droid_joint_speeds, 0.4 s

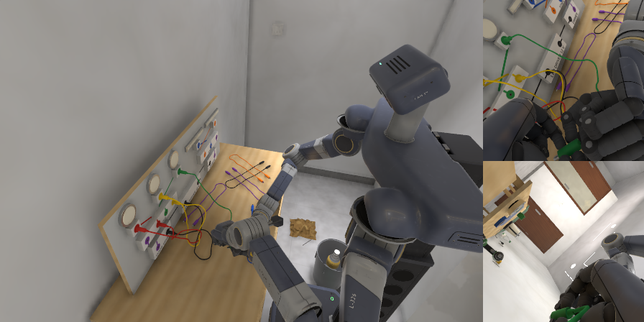R joints 35 46 -109 94 22 22 -76, 415 156 200, 73 65 22, -66 75 0, 3, tips 17 33 106, 19 59 108, 6 43 74, -10 40 66, -21 39 60. L joints 67 87 -93 119 80 -52 4, 423 160 188, 5 4 -100, -66 75 0, 1, tips 18 -34 107, 18 -56 108, 6 -45 63, -10 -43 56, -22 -42 51. Torso joints 636. Base. Camera 302 626 878, 16 -79 -59, -98 -21 2

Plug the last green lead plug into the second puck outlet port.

[0.00, 0.00, 0.00, 0.00, 0.00, 0.00, 0.00, 1.00, 0.002, 0.026, -0.013, 0.003, -0.022, -0.015, 0.001, -0.001, -0.007, 0.000, 0.000, -0.007, 0.001, 0.000, -0.006, 0.00, 0.00, 0.00, 0.00, 0.00, 0.00, 0.00, 1.00, 0.000, 0.000, 0.000, 0.000, 0.000, 0.000, 0.000, 0.000, 0.000, 0.000, 0.000, 0.000, 0.000, 0.000, 0.000, 0.000, 0.000, 0.000, 0.000]
